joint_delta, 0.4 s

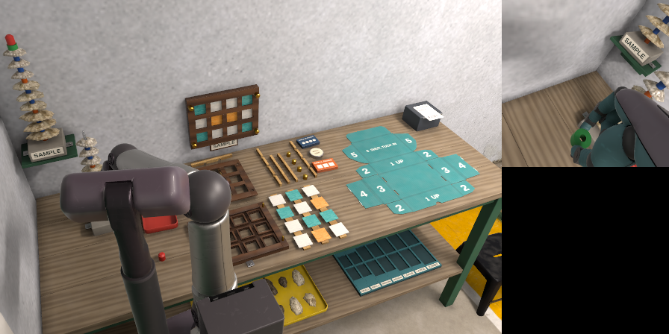R joints -7 3 12 106 23 39 -22, 463 214 254, -9 15 -99, 86 51 0, 9, tips 15 30 124, 15 64 125, 7 45 63, -10 42 56, -22 41 51. Torso joints 621. Base. Camera -525 164 1152, 71 -30 -64, -38 -92 1

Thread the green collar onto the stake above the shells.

R465572476269327618760491t501514496i502486496m500500500r500500500l501500500 B500500500
